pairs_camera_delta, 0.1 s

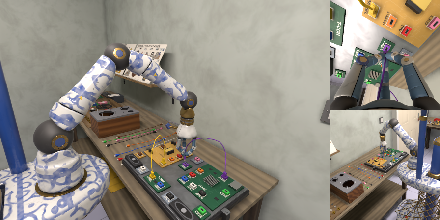R 93 197 860, -2 94 33, 83 -17 53, 2, tips 0 -9 147, 9 5 147, -6 4 146. Base. Camera 588, 2 -94 -33

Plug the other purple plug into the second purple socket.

position x=-1 y=+1 z=+0 rotation rx=+0.4 ry=-16.1 rz=-5.6 grip=-2 thumb thumb_x=+0 thumb_y=+1 thumb_z=-1 index index_x=-1 index_y=+0 index_z=-1 middle middle_x=+1 middle_y=-1 middle_z=-1 | base forward=+0 left=+0 turn_left=+0.0
